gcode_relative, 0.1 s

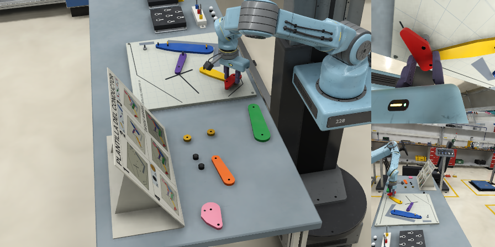R -99 -355 50, 0 0 -100, -75 -66 0, 34. Base. Camera 1344 -707 1061, -76 10 -64, 17 98 -5

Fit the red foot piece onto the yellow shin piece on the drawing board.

G91 G1 X0.0 Y-0.3 Z-2.1 A0.0 B0.0 C0.0 S0.0
